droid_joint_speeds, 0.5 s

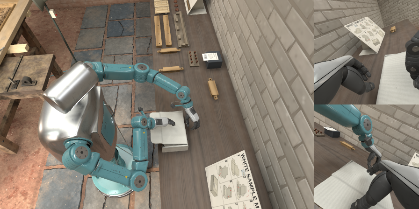R joints 52 19 -65 122 16 -94 81, 442 6 972, 8 28 -96, 100 -2 8, 96, tips 16 -7 123, 21 106 124, 4 106 125. L joints 78 12 -82 50 101 -45 -19, 608 -7 925, -14 -23 -96, -66 75 -9, 16, tips 15 -31 125, 21 -63 125, 4 -62 125. Torso joints 336. Base. Camera 419 -565 2058, 0 55 -83, 99 -9 -6

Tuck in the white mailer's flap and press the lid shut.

[-0.05, -0.01, 0.00, -0.08, 0.04, 0.04, -0.01, 0.00, 0.000, 0.000, 0.000, 0.000, 0.000, 0.000, 0.000, 0.000, 0.000, -0.01, 0.03, -0.01, 0.05, -0.02, 0.02, 0.03, 0.82, 0.000, 0.000, 0.000, 0.000, 0.000, 0.000, 0.000, 0.000, 0.000, 0.000, 0.000, 0.000, 0.000]
